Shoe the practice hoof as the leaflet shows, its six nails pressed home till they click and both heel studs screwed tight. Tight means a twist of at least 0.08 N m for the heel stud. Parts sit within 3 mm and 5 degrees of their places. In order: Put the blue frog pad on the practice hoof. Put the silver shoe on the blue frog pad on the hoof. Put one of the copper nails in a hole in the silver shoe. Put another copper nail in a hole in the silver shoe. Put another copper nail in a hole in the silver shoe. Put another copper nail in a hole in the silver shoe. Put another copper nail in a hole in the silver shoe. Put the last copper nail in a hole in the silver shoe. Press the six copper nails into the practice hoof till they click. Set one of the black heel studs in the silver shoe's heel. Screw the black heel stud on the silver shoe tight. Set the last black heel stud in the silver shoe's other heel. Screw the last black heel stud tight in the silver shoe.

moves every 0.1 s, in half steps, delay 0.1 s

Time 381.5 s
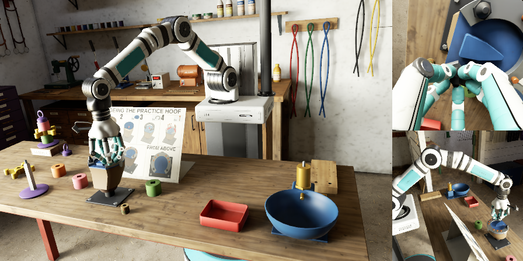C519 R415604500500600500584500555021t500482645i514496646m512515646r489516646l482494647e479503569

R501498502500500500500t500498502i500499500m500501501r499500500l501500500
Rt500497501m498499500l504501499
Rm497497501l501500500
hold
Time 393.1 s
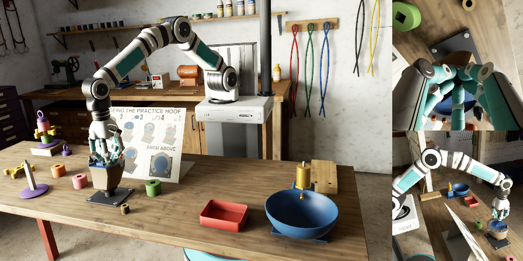C519 R414604500500600500404500527016t500483645i513497645m508511645r490514645l487497645e479504569

R503504500500606500500
R501504502500606500500
R501504502500606500500
R501504502498606501500
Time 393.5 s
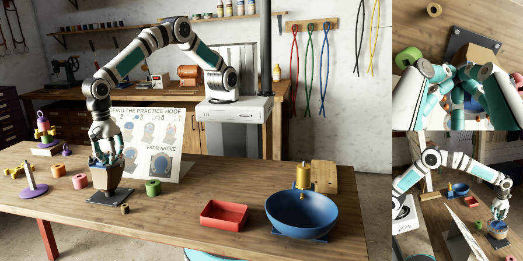C519 R415604500500600501452500588016t500483645i513496645m508511645r490514645l487497645e479504569

R501504502498606501500m496496498l505500498
R502504499500608500500
R502504499500604500500
R502504499500570500500
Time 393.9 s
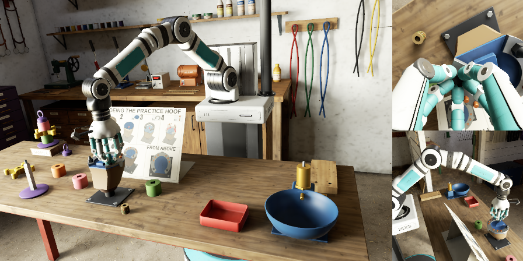C519 R415604500500600500529500596016t500484645i513496645m509512646r489514645l488497645e479504569

R502504499498530501500m494496497r503495497
Rt500501499
Rm494496496
R501498502
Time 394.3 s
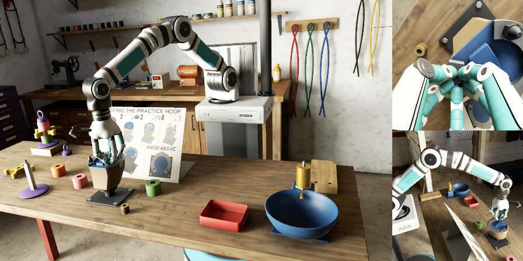C519 R415604500499600500550500587016t500484645i513496645m509512646r489513645l488497645e479503569

Rr504497498
Ri495501497
hold
R501498502
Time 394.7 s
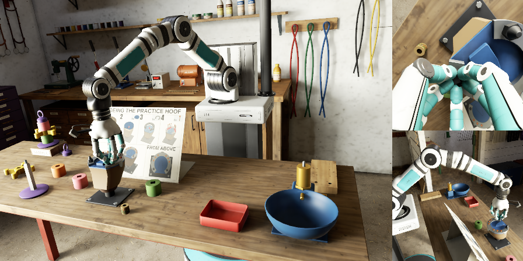C519 R415604500499600500550500587015t500484644i513496645m509511645r489512645l488496646e479503570

Rr505498498
Rm494497497l505501497
hold
hold
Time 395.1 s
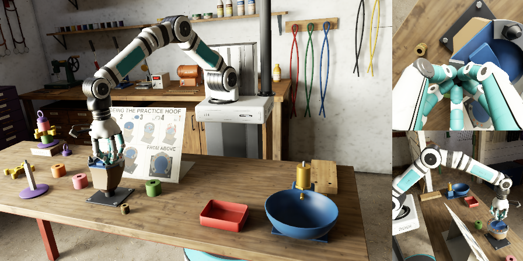C519 R415604500499600500550500587015t500484644i512496645m508511645r489512645l488496646e479503570

Ri498500499m497498499r503499499l503501499
Rt500500501i499500500m499500500r501500500l500500501
Rt500499500i501500500m500501500r500501500l499500500
Rr500501500
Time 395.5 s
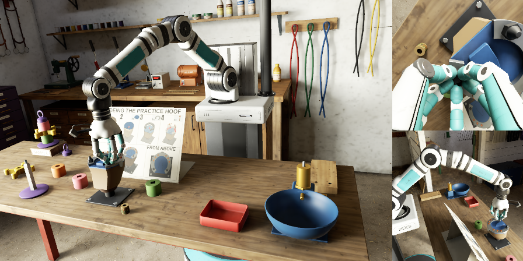C519 R415604500499600500550500587016t500484645i513496645m509511646r489513645l487496646e479503570

Rm500500499
hold
hold
R501502502500460500500i500499500
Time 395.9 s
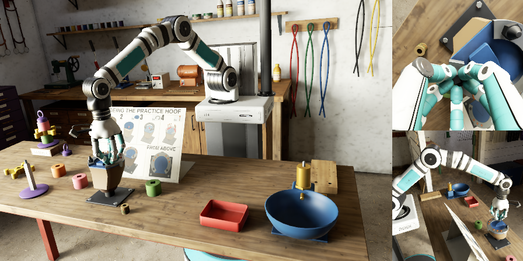C519 R415604500499600500550500587017t500483644i514496645m510512645r488513645l487496646e479503570

R500504500500420500500r500500499
R500504500502404499500
R502504499502402499500t500499500
R502502499500430500500
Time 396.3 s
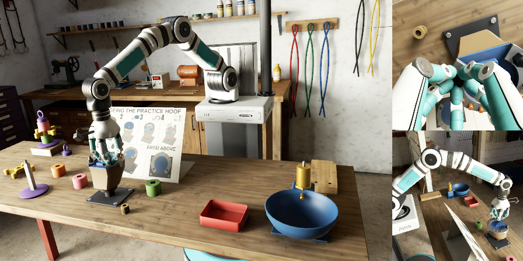C519 R415604500500600500495500600018t500483644i514496645m509513645r488514644l487496646e479504569

R501502502l500499500
R501502502500494500500r501499500
Rt500496502i501498501m501501501r500504502l499500501
Rt500500501i496501498m498497498r503499499l505502497
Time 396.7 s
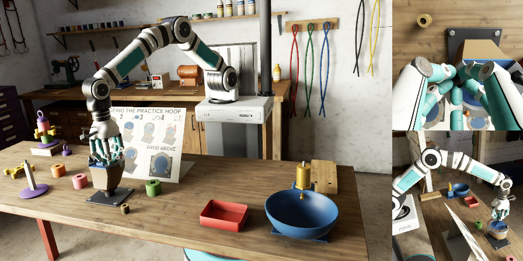C519 R415604500500600500473500596019t500482644i514496645m509513645r487514645l486495646e479504569

R501502502499504498500t500502499i495501497m497496497r504498498l506502496
R501502502499536498500l506502497
R501502502500576500500t500502499m497496498
R501502502500600500500i496501498l505501498
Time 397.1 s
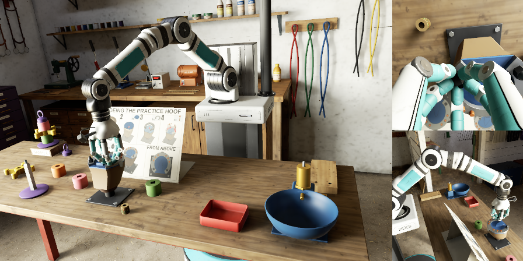C519 R415604500500600500491500600019t500482644i514496645m509513645r489515645l487496645e479504569

R503502500500604500500
R503502500500572500500m495496498r502497499
Rm495497498l505500498
R501504502r501496499
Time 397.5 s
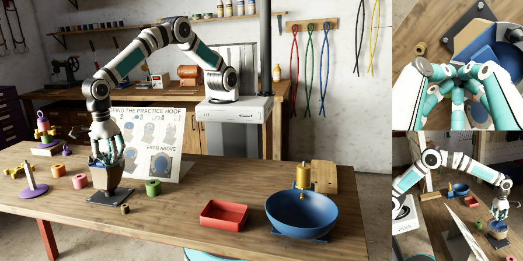C519 R415604500500600500549500587018t500483645i513496644m510512645r489515645l487497645e479504569

Ri496502498
R501498502m494497497
Rr502498498
Rl506500497
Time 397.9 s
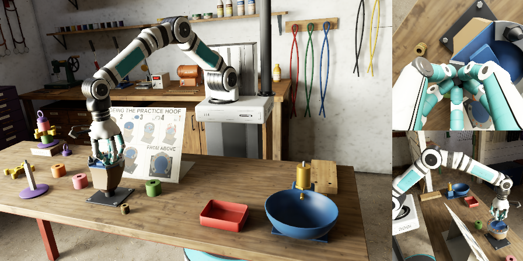C519 R415604500500600500549500587018t500483644i513496644m509512645r488514645l487496645e479504569

Rm497496498r503498498l505502497
R501498502i496500499
hold
Ri496501498
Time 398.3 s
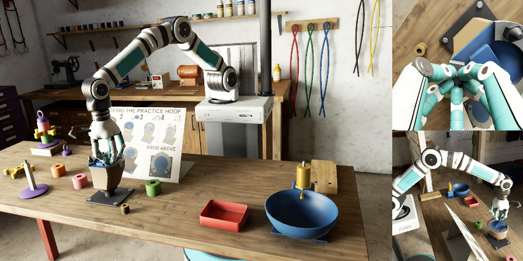C519 R415604500500600500549500587018t500483644i513496645m510512645r488514644l487496645e479504569

hold
hold
Ri497501498m497497498l504501498
Rt500499501i501500500m499500500r502500501l500500499
Rt500498502i505498501m501503501r500502502l496498501
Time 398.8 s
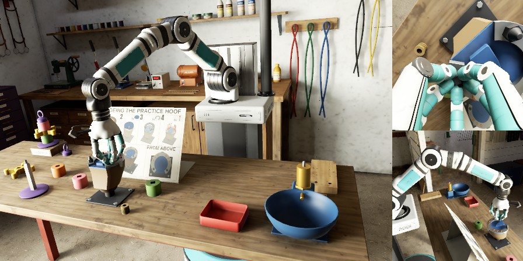C519 R415604500500600500549500587017t500483644i513496645m510512645r489514644l487496645e479504569

Rt500497502i506498502m502504502r500502502l494498502
Rm502504502l494498502
Rt500498501m501503501r500502501
Rr500501500
